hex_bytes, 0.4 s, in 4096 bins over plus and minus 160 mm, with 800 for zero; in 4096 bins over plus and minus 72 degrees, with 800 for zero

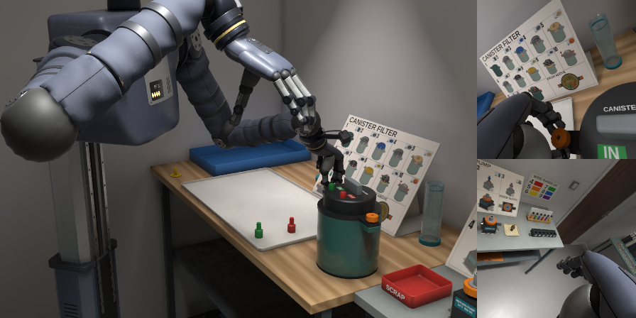R 48 217 864, 0 100 0, 95 0 -31, 96, tips 15 -12 123, 21 106 124, 4 106 125, -13 107 122, -28 104 102. L 245 543 1446, 0 100 0, -65 0 -76, 22, tips 14 -27 125, 24 -64 125, 6 -64 125, -10 -40 66, -21 -39 59. Base. Camera 1578, 0 31 95, 100 1 0

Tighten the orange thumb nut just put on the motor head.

8008008008008008000008008008008008008008008008008008008008008008008037FE8047FE8028DFF178077537CE7F98547ED8018537E88018027C68097F87CB800800800
